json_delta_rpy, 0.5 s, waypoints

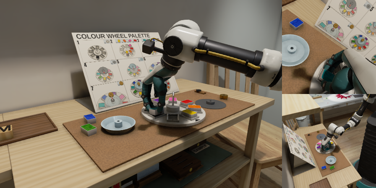R 450 -356 45, -9 12 -99, 88 -45 -14, 25, tips 15 25 125, 24 65 126, 7 66 125, -10 41 61, -21 40 56. Base. Camera 236 162 256, 43 -86 -29, -89 -45 -1

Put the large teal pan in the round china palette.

{"arm": {"position": {"x": -0.3, "y": -1.6, "z": -5.1}, "rotation": {"roll": -5.2, "pitch": -2.9, "yaw": 0.1}, "grip": 0.10, "thumb": {"thumb_x": 0.2, "thumb_y": 12.8, "thumb_z": -3.2}, "index": {"index_x": -0.6, "index_y": -4.6, "index_z": -1.8}, "middle": {"middle_x": -1.0, "middle_y": -4.8, "middle_z": -1.3}, "ring": {"ring_x": 0.1, "ring_y": -0.8, "ring_z": -1.6}, "little": {"little_x": 0.8, "little_y": 0.2, "little_z": -0.3}}}
